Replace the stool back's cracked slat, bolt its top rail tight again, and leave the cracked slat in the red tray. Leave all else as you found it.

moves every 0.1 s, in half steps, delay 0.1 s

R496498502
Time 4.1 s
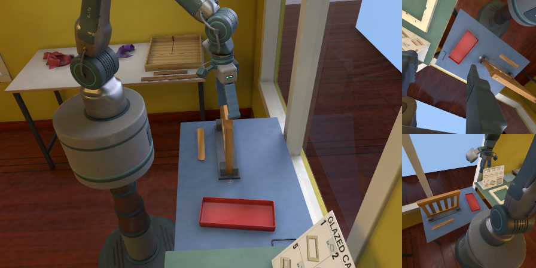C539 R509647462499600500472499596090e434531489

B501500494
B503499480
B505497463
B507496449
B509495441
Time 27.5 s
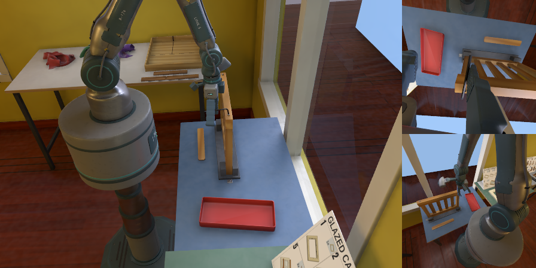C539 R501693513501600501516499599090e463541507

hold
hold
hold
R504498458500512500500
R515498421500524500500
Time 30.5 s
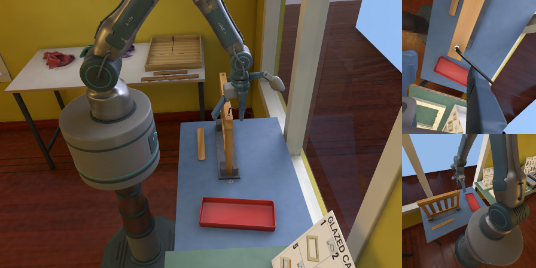C539 R527693507499600500599501510090e473549501

R481498594501528498500
R449496579501526498500
R426496557501524498500
R411498525503516500500
R408498492
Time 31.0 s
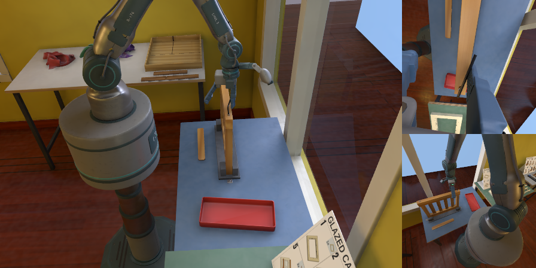C539 R517693527501600499599499486090e470547514

R417498457
R434498432
R463498414
R492498408
R518500418
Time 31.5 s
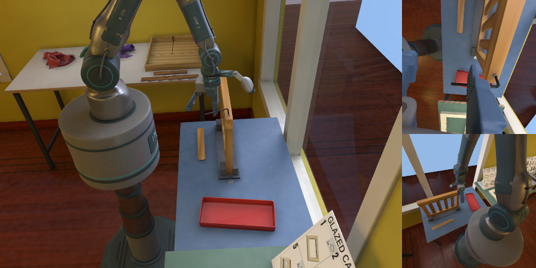C539 R501693512500600501599500485090e462541507

R533498437497500500500
R536498460
R530492478498502499460
R513466493502504497460
R504442505508504496460
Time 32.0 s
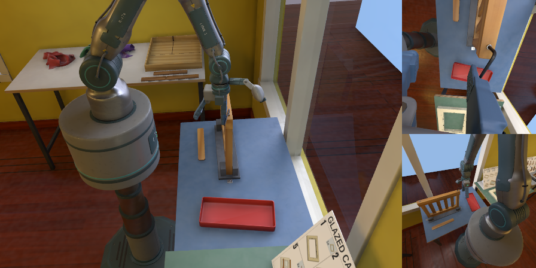C539 R509692499500600501599500484082e465543498

R515448527512502497460
R539470545514498498476
R548488549513496500500
R538496539511496499500
R517498521
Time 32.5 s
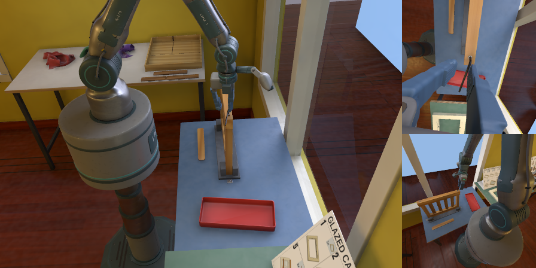C539 R517683508502599512599500484026e461540499

R502496507
R497496500
hold
R498502499
R496518499498506503500
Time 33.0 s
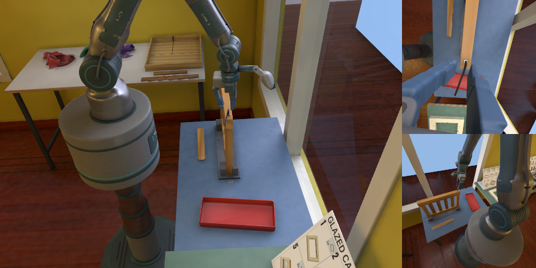C539 R518683510503599513599500485026e462540499

R491534498494510505500
R492538501494506505500
R493530502
R492516501500502500500
R490502500
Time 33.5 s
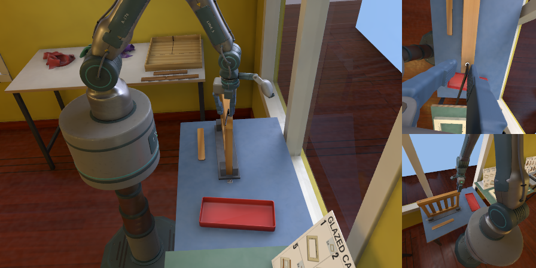C539 R517691510500600510598502480026e468544501

hold
hold
hold
R497498500500500500474
hold
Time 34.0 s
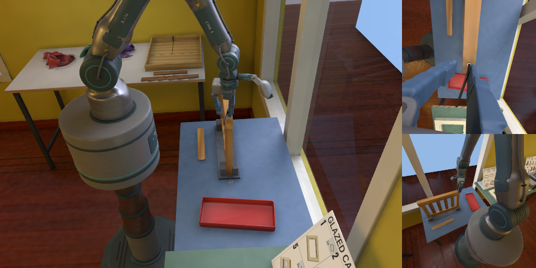C539 R516691510500599510598502479026e468544501

hold
hold
hold
hold
hold
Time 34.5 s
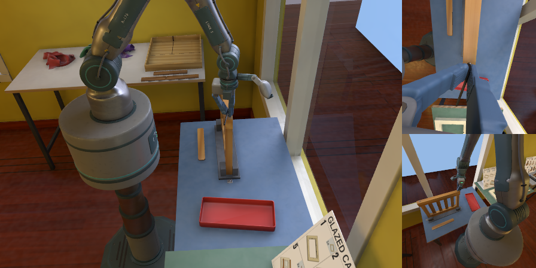C539 R516691510500599510598502479004e468544501

hold
R499496502488480499500
R500496503480456497500
R504496505484430498500
R504498505496412499500
R504498505500402500500
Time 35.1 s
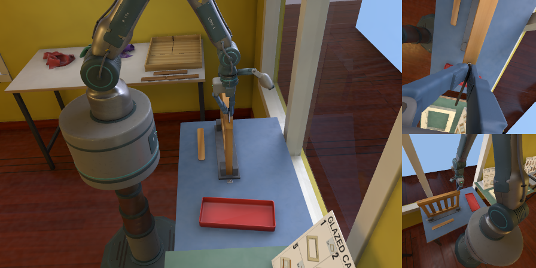C539 R517691510500600500600500510004e468544504

R504498505500398500500
R501498506500398500500
R500498507500400500500
R498498506499400502500
R497498508499400502500
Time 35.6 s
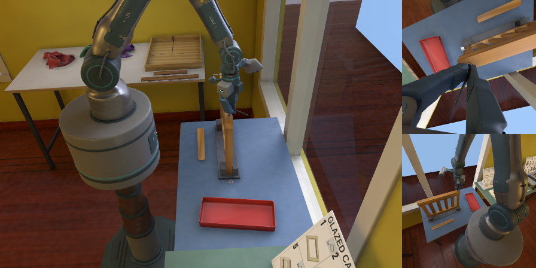C539 R518691512501600500550500587004e468545505

R495498506499400502500
R494498505499400502500
R492498504500400503500
R492498504500400503500
R492496504499400502500
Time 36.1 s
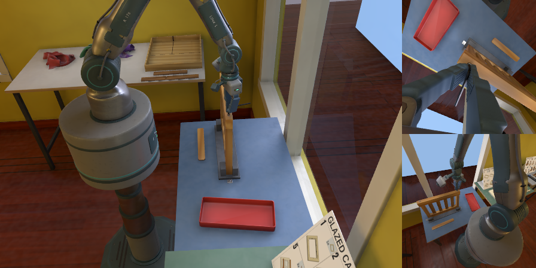C539 R518691514500600500458500591004e468545506

R492496501498400499500
R490494500500404500500
R491492498499410502500
R494488498497424500500
R494484498498440499500
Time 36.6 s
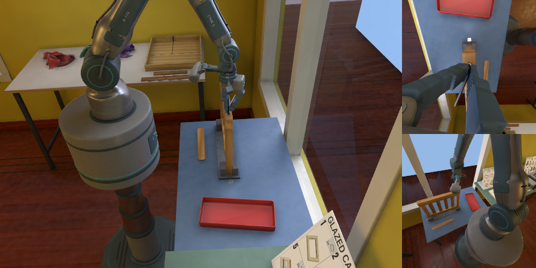C539 R516690515500600500402500522004e467544507

R495482496500460500500
R497484498500478500500
R498490499500490500500
hold
hold
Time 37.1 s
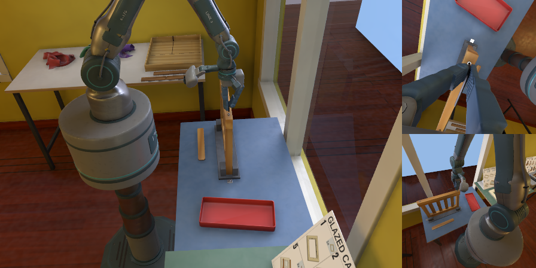C539 R515687515500600500401500488004e464542506

R498494542499524502500
R499490587499548502500
R500486618499560502500
R498486627500566503500
R500486628502572501500
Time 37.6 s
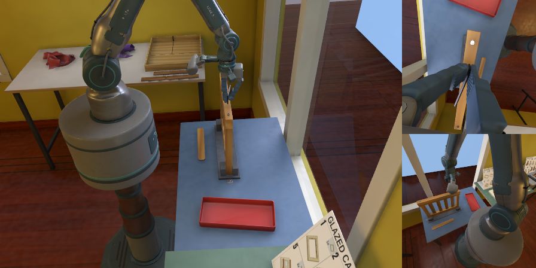C539 R515686530499600498401499517004e463543515

R501486630503574500500
R501486630501576498500
R500486628501576498500
R501484630502578497500
R501484627504578495500
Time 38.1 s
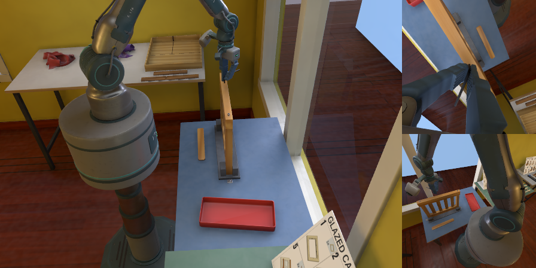C539 R516683565498600497436501577004e462548532

R500486618505576496500
R501490604505568496500
R502508570504546498500
R500524536504524498500
R499520512
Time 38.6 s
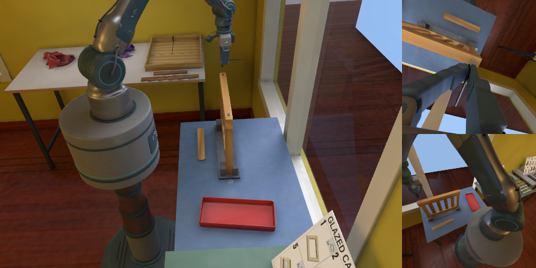C539 R516681594499600499494501600004e462555546

hold
hold
hold
hold
R496510495501494498500
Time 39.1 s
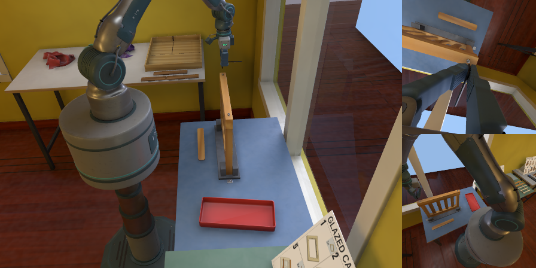C539 R516684596500600500498500600004e463557547

R495520491504488498500
R495522494
R498518496
R498514499
R501510498
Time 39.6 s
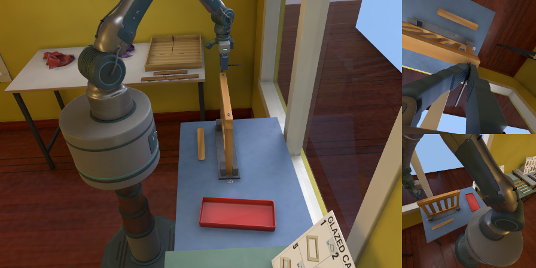C539 R516689595500600502492498600004e464558548

R501504498
R501502498
R500502500
R498502499500498500500
hold
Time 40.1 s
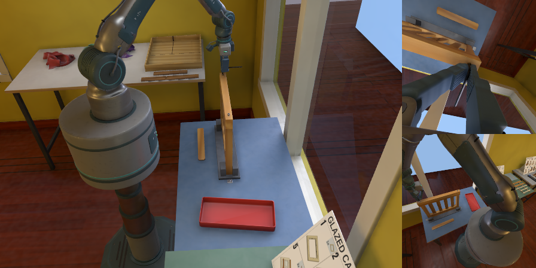C539 R517691595500600502492498600004e465560548

R498500496
R497502498
R497504498
hold
hold
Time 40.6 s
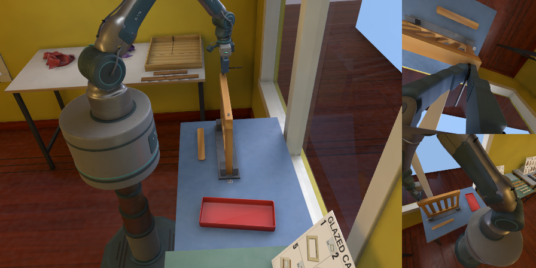C539 R517692596500600502492498600004e466560549

R497500498500484500500
R496500499500464500500
R494500501498444499500
R494500501498428499500
R494498501500422500500
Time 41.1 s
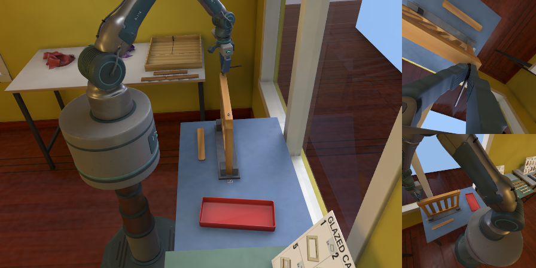C539 R516692596500600502468498595004e465560549

R493498500500420500500
R493498500500420500500
R493498500497426500540
R495498496497454500540
R498498496500484500540
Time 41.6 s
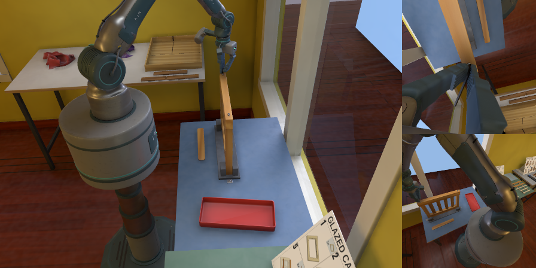C539 R515692597499600502413498549004e465561550

R498498496500498500540
R498498496500500500540
R498498496500500500540
R500498497500502500527
hold
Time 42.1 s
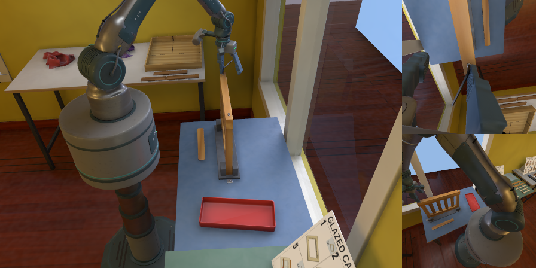C539 R515692597499600502409498542088e465561550

R497498498
R484498505498506499500
R468498508497512498500
R460496487497510498500
R464496458
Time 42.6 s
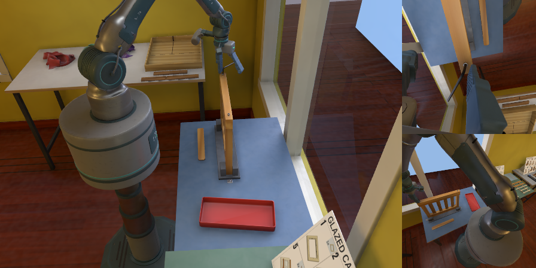C539 R512693598499600500412499547090e464560551

R487498435
R516502427
R546500440500500500500
R568498461
R581498497
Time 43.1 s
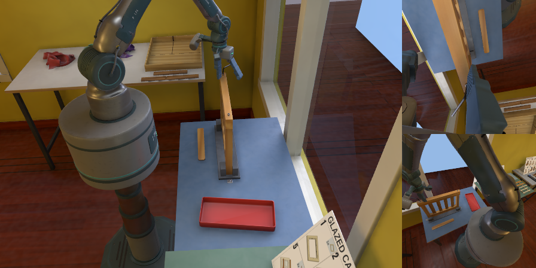C539 R513693584500600500412500548090e465556544

R581498529
R558498559
R530496576
R498494579
R475496572
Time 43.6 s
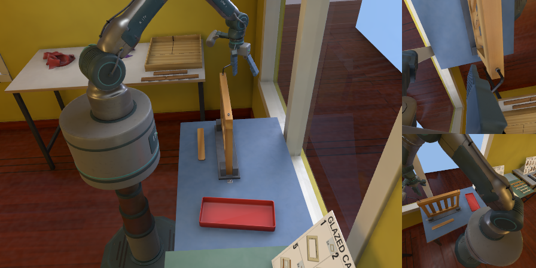C539 R530693594499600499413499548090e473567548

R456498557501508498500
R444496540501516498500
R426496521503522500500
R410496502503526500500
R409498471502528501500
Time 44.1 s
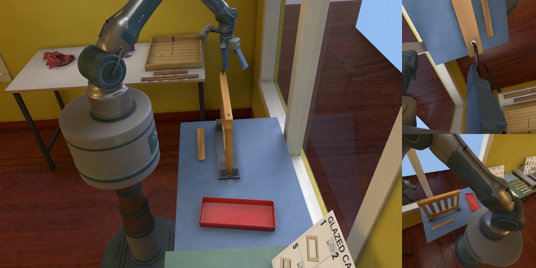C539 R518693608500600499418500558090e466567556

R421496445500528500500
R451498419500526500500
R478498407502526501500
R513498407500528503500
R543498417499528502500
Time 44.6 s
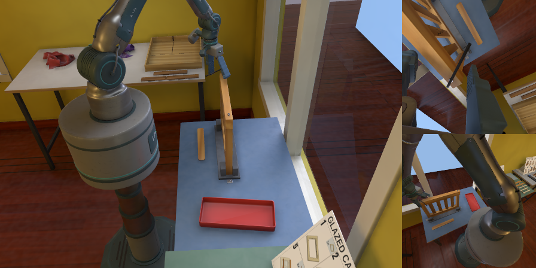C539 R502693592501600500436500577090e459554548

R568498441499526502500
R583498468500526500500
R588496504498528499500
R580496534498528499500
R558496562498526499500
